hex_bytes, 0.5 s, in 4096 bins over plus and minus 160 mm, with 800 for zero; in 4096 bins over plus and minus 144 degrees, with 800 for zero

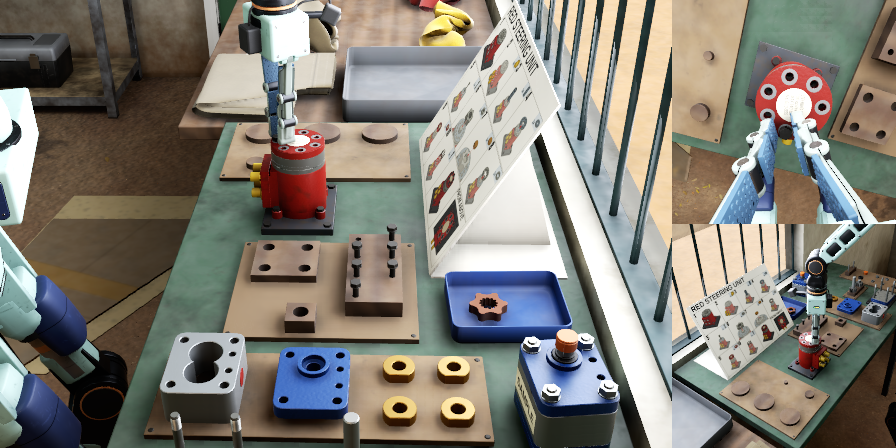R -94 558 1162, 0 100 0, 49 1 -87, 19. Base. Camera 1527, -1 53 85, 100 2 0

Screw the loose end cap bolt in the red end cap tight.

7F07D57FE7FD7FE5D2F0E800800800
